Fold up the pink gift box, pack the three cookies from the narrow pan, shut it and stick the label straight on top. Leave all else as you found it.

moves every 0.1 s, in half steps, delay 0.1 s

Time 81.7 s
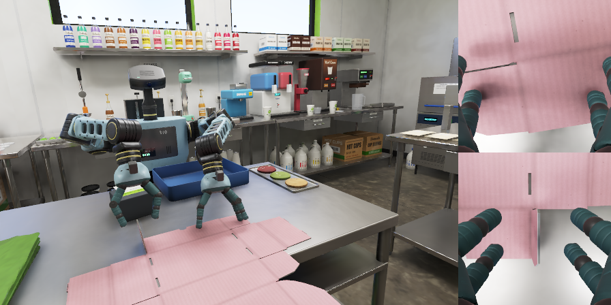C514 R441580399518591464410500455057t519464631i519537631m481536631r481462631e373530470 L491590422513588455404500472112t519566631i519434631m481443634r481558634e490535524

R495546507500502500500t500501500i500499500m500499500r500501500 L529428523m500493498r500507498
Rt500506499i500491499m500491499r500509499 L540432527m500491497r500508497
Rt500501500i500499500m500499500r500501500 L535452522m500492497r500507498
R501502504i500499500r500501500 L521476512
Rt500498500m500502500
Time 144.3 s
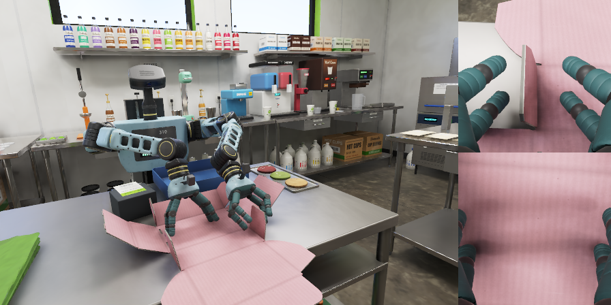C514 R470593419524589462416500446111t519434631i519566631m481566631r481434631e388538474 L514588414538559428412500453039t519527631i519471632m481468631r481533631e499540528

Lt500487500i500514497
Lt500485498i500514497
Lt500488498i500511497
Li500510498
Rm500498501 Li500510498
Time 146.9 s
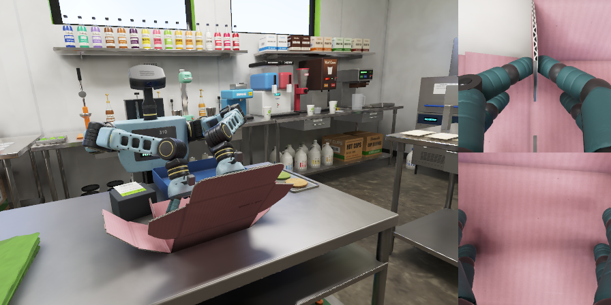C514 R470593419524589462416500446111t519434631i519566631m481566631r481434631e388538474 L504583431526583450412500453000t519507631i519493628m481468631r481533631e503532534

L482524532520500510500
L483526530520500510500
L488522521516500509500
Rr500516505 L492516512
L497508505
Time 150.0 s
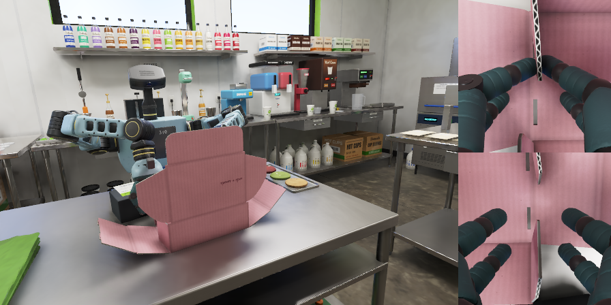C514 R444580422517593467412500453045t519469631i519531631m481531631r481469631e364527469 L500589438519591462412499453000t519509631i519495627m481468631r481533631e504533534

hold
hold
R502498502
hold
R502500502
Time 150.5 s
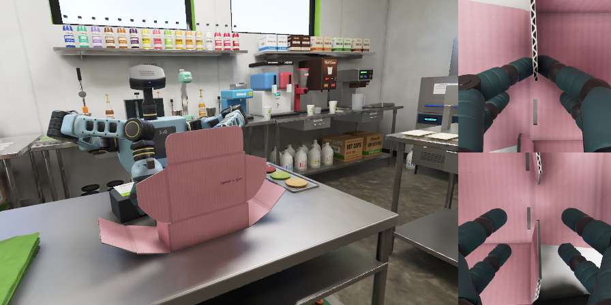C514 R444580422517593467412500453045t519469631i519531631m481531631r481469631e364527469 L500589438519591462412499453000t519507631i519493627m481468631r481533631e504533534

hold
hold
hold
Rm500492500r500508500
Rr500508501
Rm500486497r500508500
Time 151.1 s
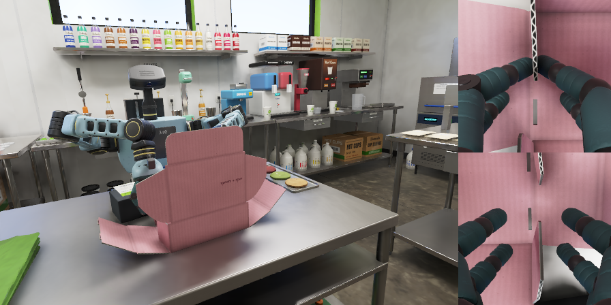C514 R444580422517593467412500453045t519469631i519531631m481526631r481474631e364527469 L500589438519591462412499453000t519507631i519493627m481468631r481533631e504533534

Rm500487497r500509500
Rm500488497r500509499
Rm500489497r500509499
Rm500490497r500509499
Rm500490497r500509498
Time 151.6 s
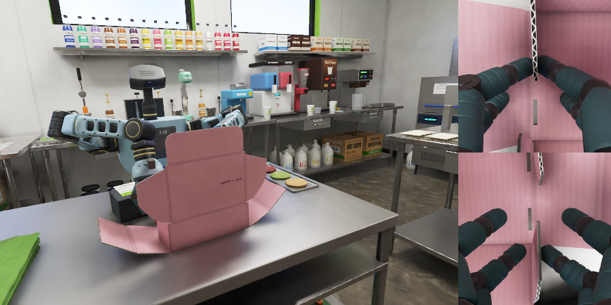C514 R444580421517593467412500453045t519469631i519531631m481509627r481486631e364527469 L500589438519591462412499453000t519507631i519493627m481468631r481533631e504533534

Rm500491497r500509498
Rm500491497r500508498
Rm500491497r500509498
Rm500490496r500510497
Rm500489495r500512496
Rm500488493r500513494
R505502495
R514506487
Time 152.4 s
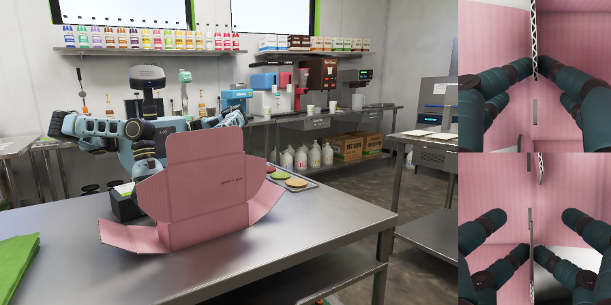C514 R444580422517593467412500453045t519469631i519531631m481504627r481490631e364527469 L500589438519591462412499453000t519507631i519493627m481468631r481533631e504533534

R520510478
R521516474
R519522472
R517526472
R516532475
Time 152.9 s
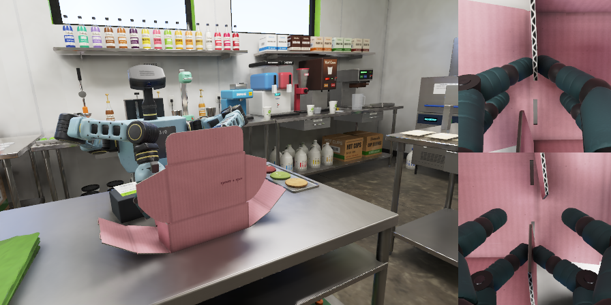C514 R448582417517593468412500453045t519469631i519531631m481504627r481490631e371530469 L500589438519591462412499453000t519507631i519493627m481468631r481533631e504533534

R512536477
R509534482
R504530489
R503522495
hold
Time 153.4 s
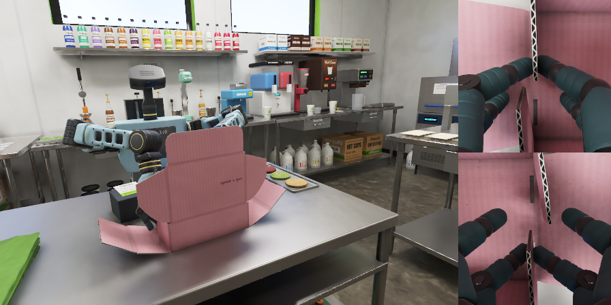C514 R450587412517593468412500453045t519469631i519531631m481504626r481490631e375534469 L500589438519591462412499453000t519507631i519493627m481468631r481533631e504533534

hold
hold
Lt499500499m500508500r500493500
Lm500506502r500494502
Lt499499498m500514498r500486498
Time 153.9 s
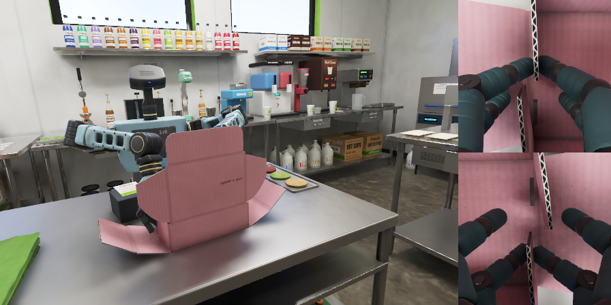C514 R451588412517593467412500453045t519469631i519531631m481504627r481490631e375535469 L500589438519591462412499453000t519510632i519495627m481472631r481529632e504533534

Lt499495497m500514497r500486497
Lt499491495m500514496r500486496
Lt500487495m500513495r500487495
Lt500485495m500513495r500487495
Lm500512494r500488494
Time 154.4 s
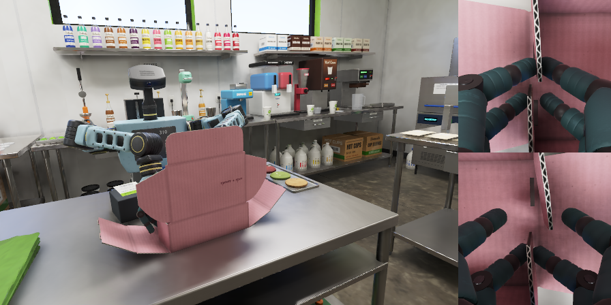C514 R451588412517593467412500453045t519469631i519531631m481504627r481490631e375534469 L500589438519591462412499453000t518508631i519495627m481491626r481509626e504533534

Lt501485496m500512494r500488494
hold
R498506502 Lt500500499m500511494r500489494
Lt500501497i500513494
Lt500501496
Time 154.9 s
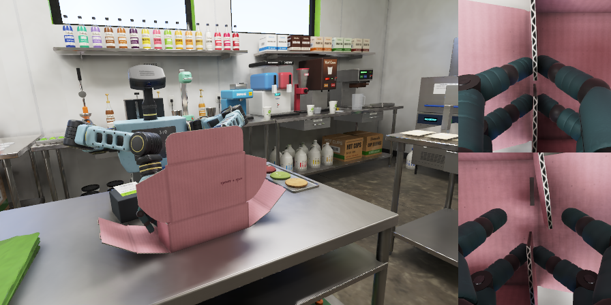C514 R451588412517593467412500453045t519469631i519531631m481504627r481490631e375534469 L500589438519590462412499453000t519510631i519495627m481493626r481507626e504533534

Lt500496495i500510495m500511494r500489494
Lt500491495i500507496
Rm500494498r500505498 Lt500488496i500506497m500512494r500488494
Rm500497499r500502499
Rm500501500r500499500
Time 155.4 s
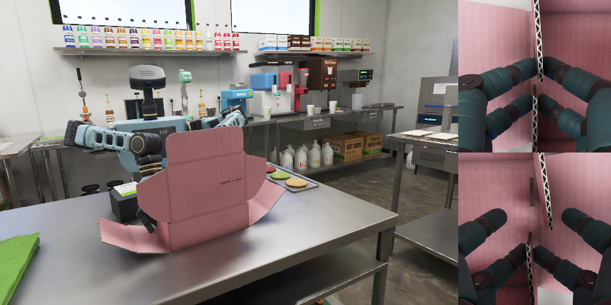C514 R451588412517593467412500453045t519469631i519531631m481504627r481489631e375535469 L500589438519591462412499453000t519510630i519496626m481493626r481507626e504533534

Rt500498500i500502500m500502500r500499500
Rt500501500i500499500r500499500
Rt500505500i500496500
R498498502t500505500
R498468502498500498500
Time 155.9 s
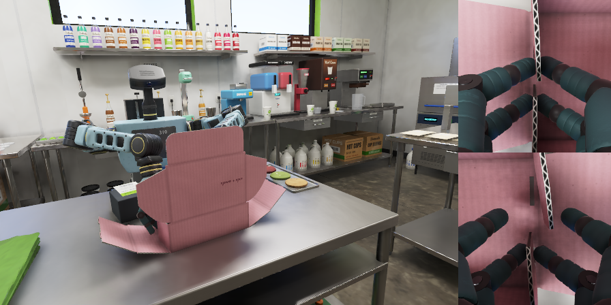C514 R451589412517593467412500453040t519472631i519529631m481506627r481487631e375535469 L500589438519591462412499453000t519509630i519495627m481493626r481507626e504533534

R498426500495500497500
R495396495493500495500
R486388490493500495500
R467404476494500489500
R442426460496500480500m500514502r500489500e440476495
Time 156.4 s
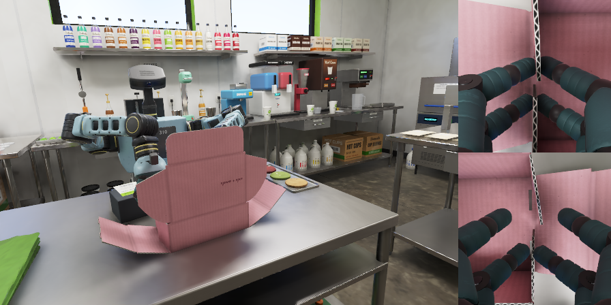C514 R449570410521591463412501453038t519473631i519528631m481506627r481487631e372528471 L500589438519591462412499453000t519509630i519495627m481493626r481507626e504533534

R418450442497502474500m500518503r500486500
R404466433498502470500m500517503
R401480429500502467500
R406492432500502465500m500506501
R415506437501506463500
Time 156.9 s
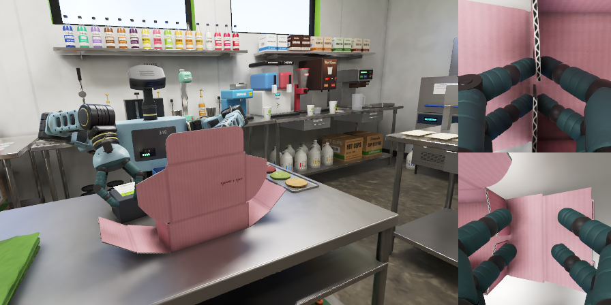C514 R430563396539584462414520454038t519473631i519527631m481525630r481474631e352529468 L500589438519591462412499453000t519509630i519495627m481493626r481507626e504533534

R425520445502506459500r500499500
R433530447504508457500
R437536449504508455500
R442544454504508455500
R448556461506508454500
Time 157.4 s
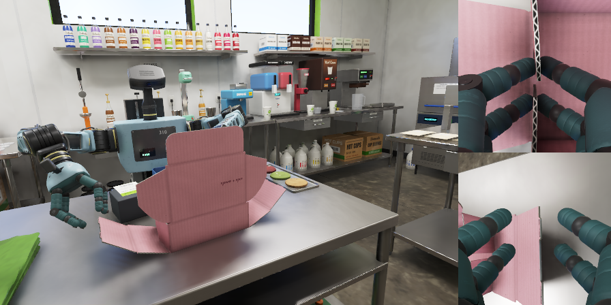C514 R416569384562568462422548459038t519473631i519527631m481527631r481473631e337540467 L500589438519591462412499453000t519509630i519495627m481493626r481507626e504533534

R460578473506508456500
R472598483508508458500
R484586493508508468500
R491552498505506481500
hold
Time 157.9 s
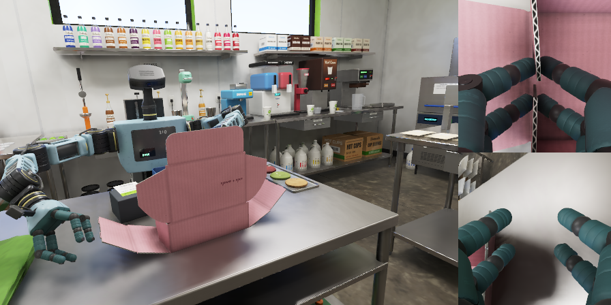C514 R411585380576552461436569466038t519473631i519527631m481527631r481473631e331554469 L500589438519591462412500453000t519509630i519495627m481493626r481507626e504533534

R501502504
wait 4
R503498504
hold
hold
R501498504
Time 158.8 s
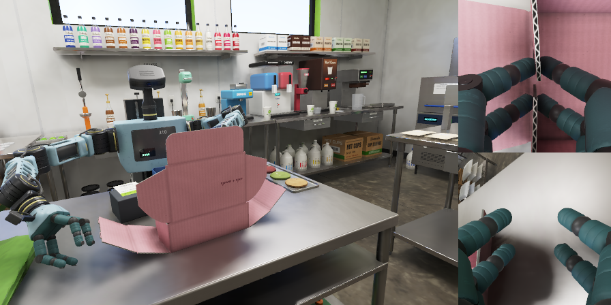C514 R411585380576551461436569466038t519473631i519527631m481527631r481473631e330555469 L500589438519591462412500453000t519509630i519495627m481493626r481507626e504533534

hold
hold
R532494520502500498500t500497500i500502500m500503500r500497500
R562490537501500496500t500493500i500507500m500507500r500493500
R584478547503498493500e515482493
R587468551504500489500
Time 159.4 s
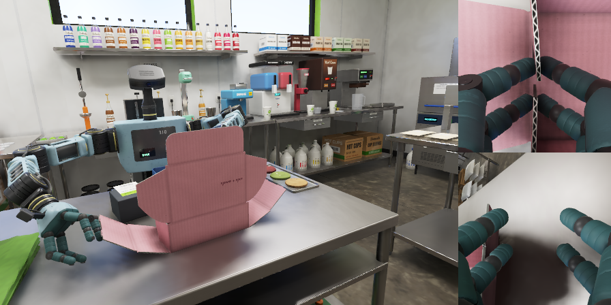C514 R419584385578550461438571467048t519468631i519532631m481532631r481468631e331553468 L500589438519591462412500453000t519509630i519495627m481493626r481507626e504533534

R587462551504500491500i500502500r500497500
R587462551r500498500
R589466550
R591474550
R589480550r500498500
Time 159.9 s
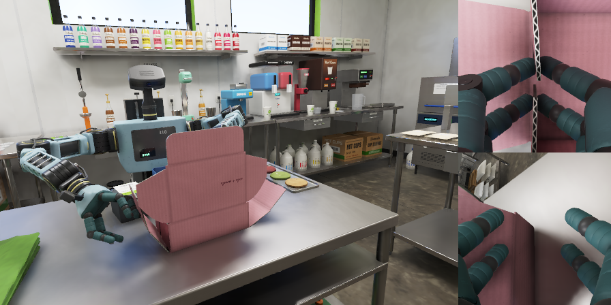C514 R437577395579547462441574469051t519466631i519534631m481533631r481466631e337547467 L500589438519591462412500453000t519509630i519495627m481493626r481507626e504533534

R587486551
R578492546
R569498540e550470495
R551504531494498511500r500497500
R535506522488498525500r500496500
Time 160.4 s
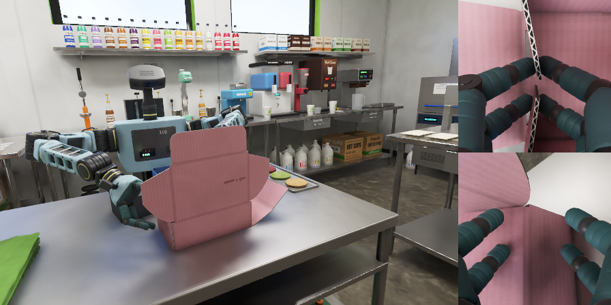C514 R453575403579548462440573468051t519466631i519534631m481533631r481467631e346540466 L500589438520591463412500453000t519508630i519494627m481493626r481507626e504533534

R519508513484500532500
R512510508482500534500
R509512506480500534500
R512512508480500536500
R509514506480502536500r500500501
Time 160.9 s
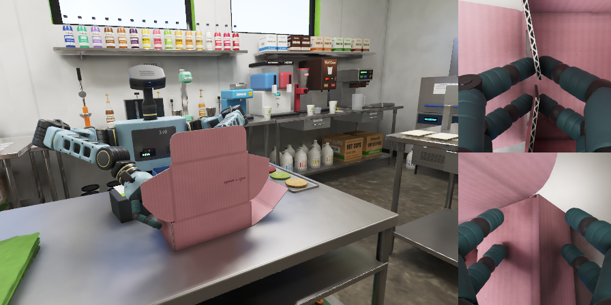C514 R457578405567560456426553459051t519466631i519534631m481533631r481464631e354531467 L500589438520591463412500453000t519508630i519494627m481493626r481507626e504533534

R509514506482502534500
R507514505482502534500r500501501
R505510505484500532500
R503508504488500523500r500502500
R500504502r500502500
